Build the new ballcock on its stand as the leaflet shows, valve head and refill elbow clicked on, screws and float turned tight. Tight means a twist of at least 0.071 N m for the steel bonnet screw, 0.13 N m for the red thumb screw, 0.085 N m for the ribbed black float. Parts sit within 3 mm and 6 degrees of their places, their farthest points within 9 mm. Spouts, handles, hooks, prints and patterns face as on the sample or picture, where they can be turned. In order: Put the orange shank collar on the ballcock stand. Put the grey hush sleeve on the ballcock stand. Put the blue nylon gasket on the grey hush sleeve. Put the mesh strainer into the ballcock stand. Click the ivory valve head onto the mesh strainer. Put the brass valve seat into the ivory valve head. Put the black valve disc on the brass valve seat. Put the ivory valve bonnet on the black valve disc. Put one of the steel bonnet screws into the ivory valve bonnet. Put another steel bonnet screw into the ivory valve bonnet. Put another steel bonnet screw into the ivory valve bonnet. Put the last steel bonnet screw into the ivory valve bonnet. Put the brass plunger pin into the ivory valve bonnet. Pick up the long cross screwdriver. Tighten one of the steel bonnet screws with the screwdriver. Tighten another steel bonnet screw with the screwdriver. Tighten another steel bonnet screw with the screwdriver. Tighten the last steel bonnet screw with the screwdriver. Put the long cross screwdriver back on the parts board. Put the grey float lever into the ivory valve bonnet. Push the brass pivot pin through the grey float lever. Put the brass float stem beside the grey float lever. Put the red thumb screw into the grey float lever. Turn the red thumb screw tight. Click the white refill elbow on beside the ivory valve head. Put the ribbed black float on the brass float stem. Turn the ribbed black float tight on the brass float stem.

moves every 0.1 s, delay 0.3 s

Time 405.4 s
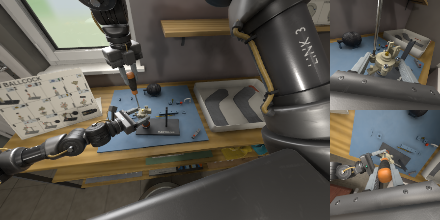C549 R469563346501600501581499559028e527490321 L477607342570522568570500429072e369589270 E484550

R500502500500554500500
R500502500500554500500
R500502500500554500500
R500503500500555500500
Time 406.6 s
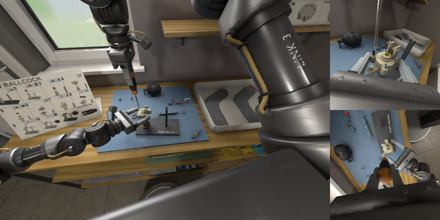C549 R469563345501600500491500400028e526494324 L477607342569522568570500429072e369589270 E484550

hold
hold
R500498500500500500500
R500496500500496500500e499492493
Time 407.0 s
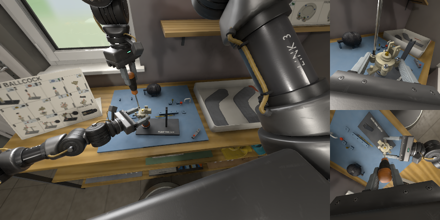C549 R469563346501600499451500413028e527494325 L477607342569522568570500429072e369589270 E484550

R499496500500477500500e500482484
R500498500500456500500e501481483
R501498500500445500500
R500499501499443500500
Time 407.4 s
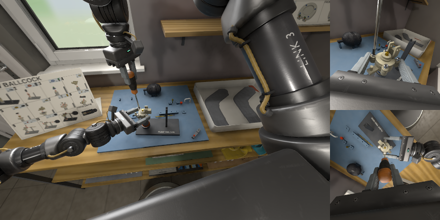C549 R469562345501600499455500411028e527493323 L477607342569522568570500429072e369589270 E484550

R500500501499444500500
R500500500499443500500e501488488
R500500500500442500500
R500500500500442501500
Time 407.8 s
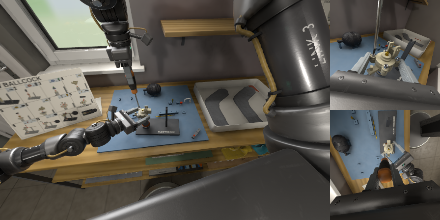C549 R469562345502600500529499404028e527487318 L477606342569522568570500429072e369589270 E484550

R500500500499443501500
R500500501499443500500
R500499501500443500500
R500499500500443500500e500496495
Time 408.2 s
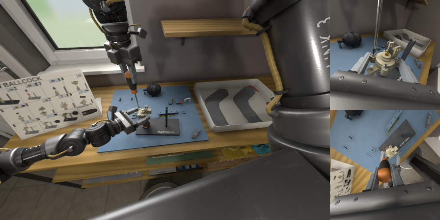C549 R469562345501600500594499466028e527482312 L477607342569522568570500429072e369589270 E484550

R500499500500442500500e501500500
R500501500499442500500
R499500501499443500500e501500501
R499499500499443500500e501500502
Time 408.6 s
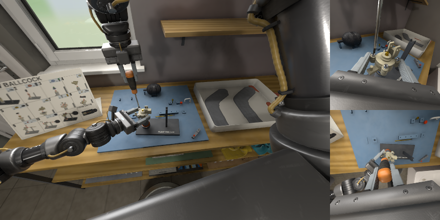C549 R469562345501600501593499536028e527480310 L477607342569522568570500429072e369589270 E484550

R500500500499442500500e501501503
R500500500499443500500
R500500500499443500500e501500500
R500500500499442500500e501501501
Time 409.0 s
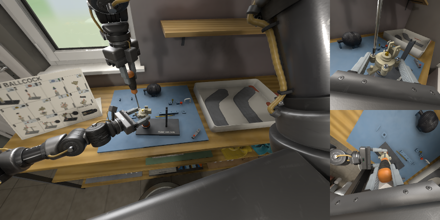C549 R469562345501600500527500596028e527480310 L477607342569522568570500429072e369589270 E484550

R500500500499443500500e502501502
R500500501499442500500e501500500
R500500500499442500500e501500500
R500500500499447500500
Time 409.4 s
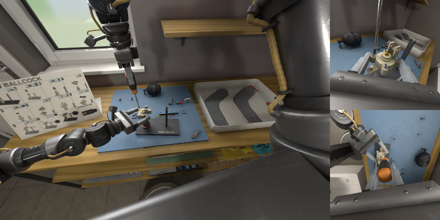C549 R469562345501600500458501591028e527480310 L477607342569522568570500429072e369589270 E484550

R500499500500465500500
hold
R500500500
hold
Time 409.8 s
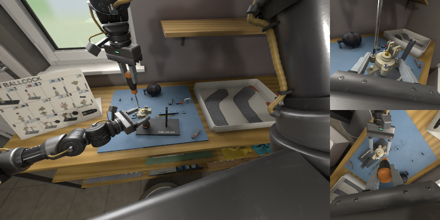C549 R469562345501600500405501533028e527479309 L477607342569522568570500429072e369589270 E484550

hold
R500500500
R500501500
R500503500500503500500
R500504500500508500500
R499504500500520500500
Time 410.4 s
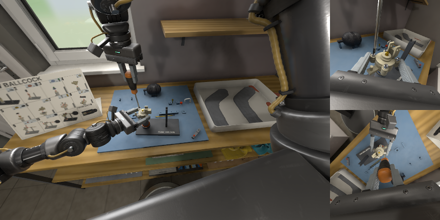C549 R469562345501600500405501531028e527479309 L477607342569522568570500429072e369589270 E484550

R500503500500537500500
R500503500500549500500
R500503501500554500500
R500503501500554500500
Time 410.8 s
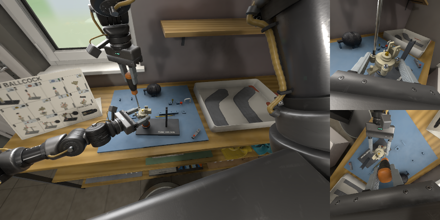C549 R469563345501600500417501556028e527481311 L477607342569522568570500429072e369589270 E484550

R500502500500553500500
R500502500501554500500
R500502500501554500500
R500502500500554500500
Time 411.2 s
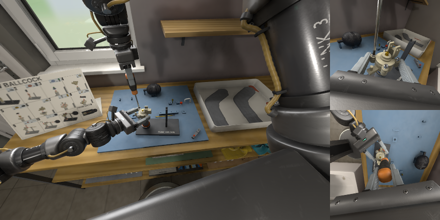C549 R469563345501600500479500598028e527484315 L477607342569522568570500429072e369589270 E484550

R500502501500554500500
R500502500500554500500
R500502500501555500500
R500502500501554500500
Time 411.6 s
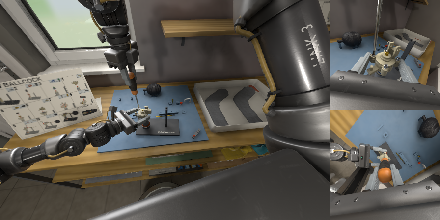C549 R469563345501600501544499590028e527487318 L477607342569522568570500429072e369589270 E484550

R501502500500554500500
R501502501500554500500
R500502500500555500500
R500502500500554500500
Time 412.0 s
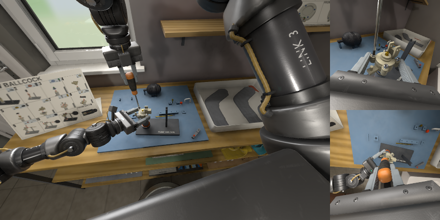C549 R469563345502600501594498535028e526492322 L477607342569522568570500429072e369589270 E484550

R500502500501554500500
R500502500500554500500
R500502500500554500500
R500502500500554500500
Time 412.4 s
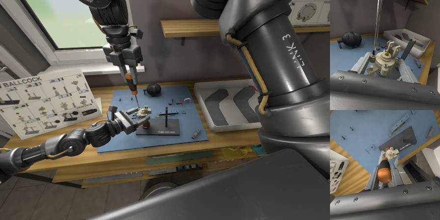C549 R469563345502600500587499451028e526494325 L477607342569522568570500429072e369589270 E484550

R500502500500554499500
R499503500500554499500
R499503500500554499500
R500502500501554500500
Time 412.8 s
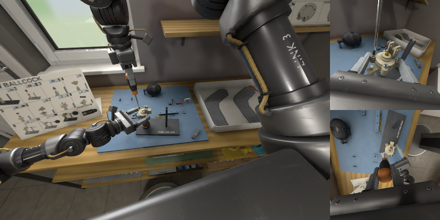C549 R469563346501600500538499407028e527494325 L477607342569522568570500429072e369589270 E484550

R500502500500546500500
R500502500500527500500
hold
hold
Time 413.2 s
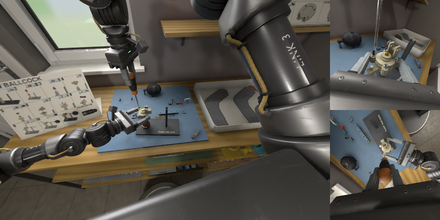C549 R469563345501600500458500409028e527495325 L477607342569522568570500429072e369589270 E484550

hold
R500503500500514500500e501496497
R500503500500526500500e502493494
R500503500500521500500
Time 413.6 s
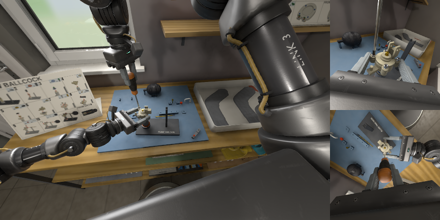C549 R469563345501600500451500413028e527494325 L477607342569522568570500429072e369589270 E484550

hold
hold
hold
R500504501499514500500e500496498
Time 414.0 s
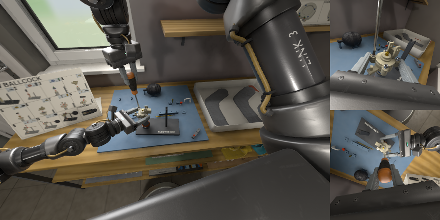C549 R469563345501600500431501428028e527492323 L477607342569522568570500429072e369588271 E484550

R500504501500526500500e501494496
R499504500500521500500e500496497
hold
hold
